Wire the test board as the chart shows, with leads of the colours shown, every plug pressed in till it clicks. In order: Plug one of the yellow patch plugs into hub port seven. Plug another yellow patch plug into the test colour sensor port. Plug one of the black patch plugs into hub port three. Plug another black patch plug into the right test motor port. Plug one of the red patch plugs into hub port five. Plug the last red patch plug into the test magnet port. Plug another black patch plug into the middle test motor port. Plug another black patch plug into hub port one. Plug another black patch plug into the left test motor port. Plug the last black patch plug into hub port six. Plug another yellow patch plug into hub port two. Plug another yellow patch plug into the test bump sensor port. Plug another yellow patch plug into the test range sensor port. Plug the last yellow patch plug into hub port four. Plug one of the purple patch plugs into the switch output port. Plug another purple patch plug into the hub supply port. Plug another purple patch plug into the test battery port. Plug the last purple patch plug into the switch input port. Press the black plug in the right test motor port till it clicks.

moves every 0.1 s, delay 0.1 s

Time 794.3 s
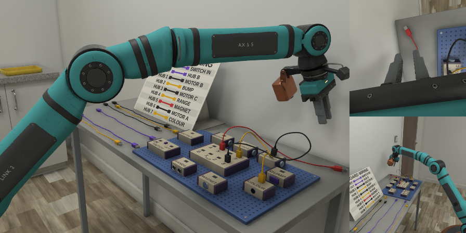C518 R608570459534594498432523430022

R520535497481482497500
R517541497482483498500
R516548497483484498500
R514550497486487498500
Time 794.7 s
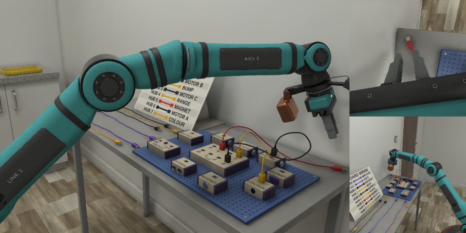C518 R615584458538591485450507414022

R513546498490491498500
R509534499
R505518499
hold
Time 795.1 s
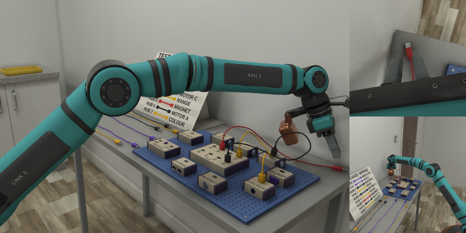C518 R619597457541589480457500410022

hold
hold
hold
R499509499505502498500
R499518498508503496500
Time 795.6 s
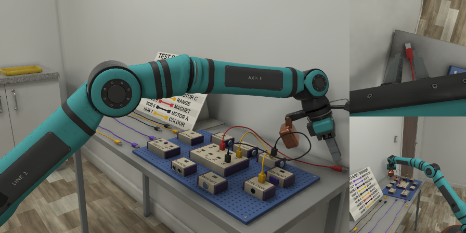C518 R619597457541589480457500410022

R499523498508503496500
R499519498
R499511499
hold
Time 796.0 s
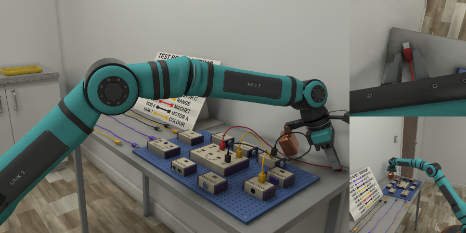C518 R619604457544589486454508411022

hold
R498499500501500500478
hold
hold
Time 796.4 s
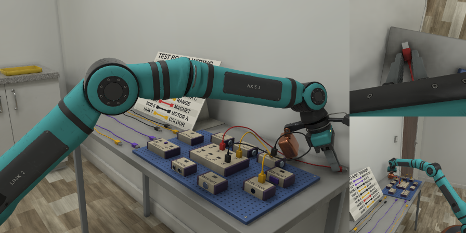C518 R619605457544589486454509411014

R499498499500500500500
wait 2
R499486499
R498471499501500500500
R494451499504502500500
R489438498509504501500
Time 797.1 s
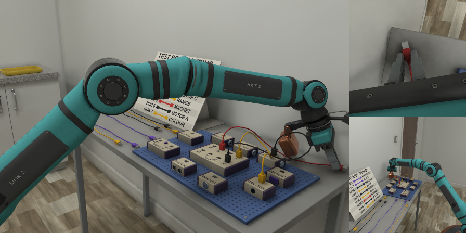C518 R619601457544589487454509411014

R486432498515507503500
R485431497519509504500
R483433496522510505500
R480437496523511505500
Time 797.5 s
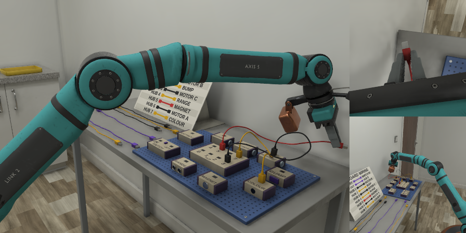C518 R616583456541591495449519416014

R472444494523512506500
R463452492523512506500
R454464490522512506500
R449475488522513506500
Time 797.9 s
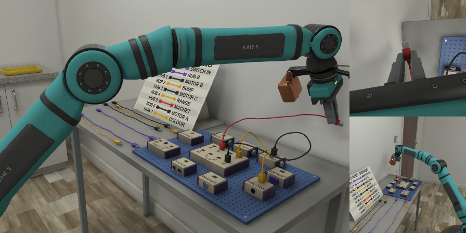C518 R608566455536592513437534430014

R447485486522514507500
R447490486521514508500
R447493486521515508500
R448494486520515508500
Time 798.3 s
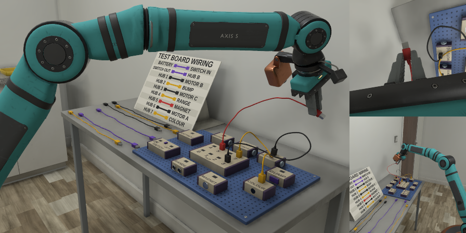C518 R591559451533589531424545452014

R449494487520516507500
R450495486520516507500
R451495486519517507500
R452495486519517507500
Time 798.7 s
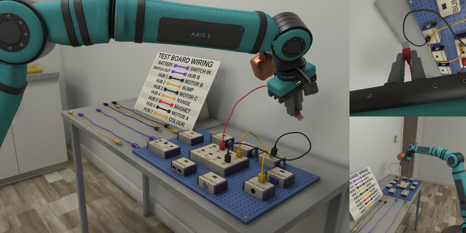C518 R577558447533584543416547474014

R453495486518517507500
R454495486518517507500
R454496486518518506500
R455496486518519506500
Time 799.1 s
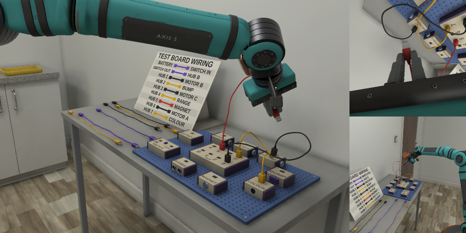C518 R562557443536577553410543499014

R455496486517519506500
R456496486517519506500
R457497485517519505500
R457500486517519505500
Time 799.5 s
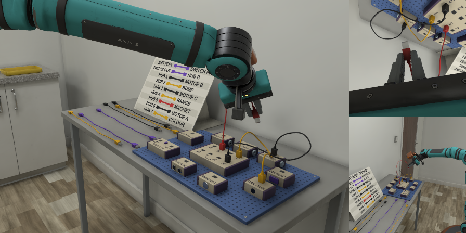C518 R547556439544567560410533529014

R459504486517519505500
R461510486516520505500
R465519487516520504500
R470527489516520504500
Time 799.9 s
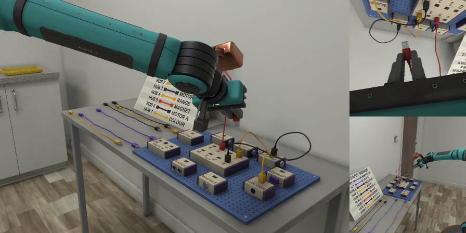C518 R536558435552559561416522550014

R477536490516520503500
R484543491516520503500
R488553493514517502500
R490560494511514502500
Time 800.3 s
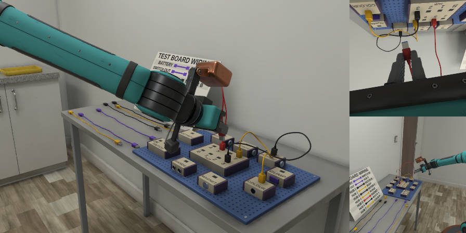C518 R528568432563551559428509569014

R491557496
R493547497503505501500
R495529498
hold
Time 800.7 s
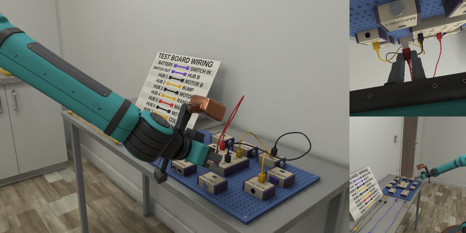C518 R526585431569546555437500578014

R498504499
hold
hold
hold
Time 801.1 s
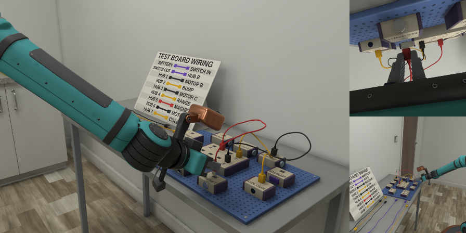C518 R525589430570546555438500578014

hold
R499500500
R499502500
R499504500
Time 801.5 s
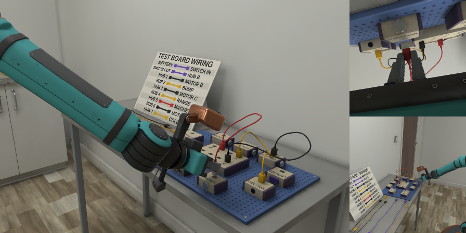C518 R525589430569546555438500578014

R499505500
R499505500
R499505500
R499504500
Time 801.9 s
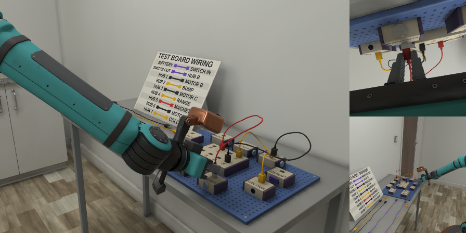C518 R525591431570546555438500578014

hold
hold
hold
hold
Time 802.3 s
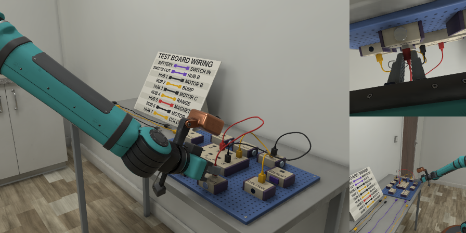C518 R525592431570546555438500579014

R499502499
R499505500
R499508500
R500510501
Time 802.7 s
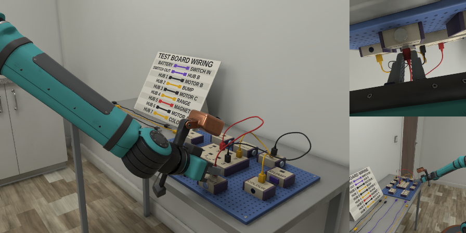C518 R525593431570546555438500578014

R500510501
hold
R500503500
R499501500
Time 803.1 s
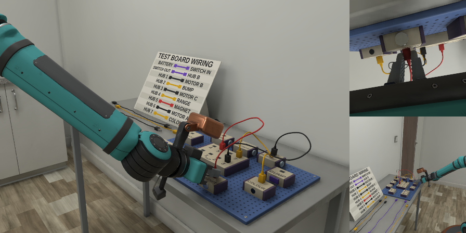C518 R525594431570545555438500578014

R499500500
hold
hold
hold
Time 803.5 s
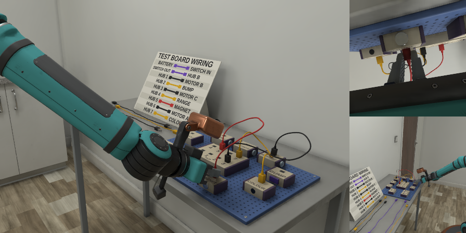C518 R525594431570546555438500578014

R499500500500500500510
R499500500500500500508
hold
hold
R495493497
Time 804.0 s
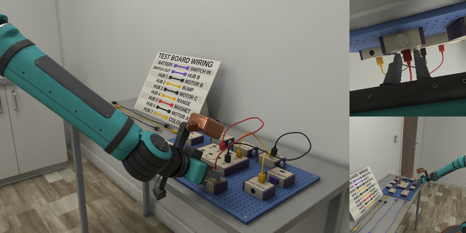C518 R525595431570546555438500578024

R490484492
R486468489499499500500
R486450489498499500500
R489438494495496501500
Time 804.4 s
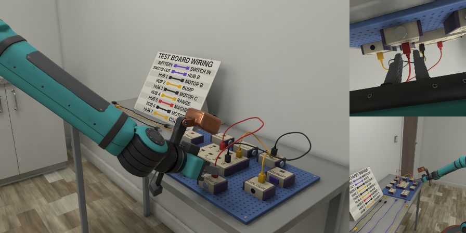C518 R523589429569546555438500578022

R491431501491493501500
R490437513486489502500
R488448528482487502500
R486464541480485502500
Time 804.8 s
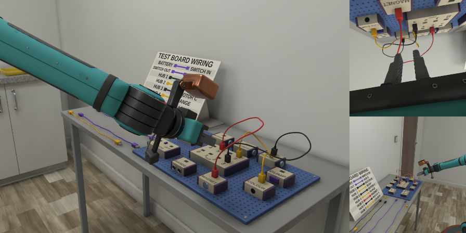C518 R520570430564553555432507573022

R485479551479485502500
R484489556479484501500
R484495559480484501500
R483497560480484502500
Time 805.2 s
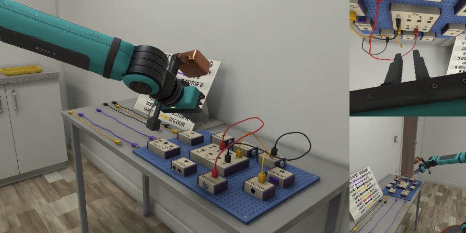C518 R515563448553568551419522555022

R483498560480484502500
R483498560479484502500
R484498560480484502500
R484499560480484502500
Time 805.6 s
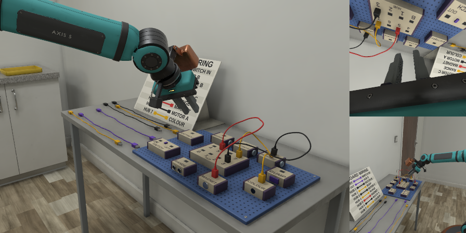C518 R510563467543580542411530534022

R484498560480484502500
R484498560479484502500
R484498560479484502500
R484498560480484502500
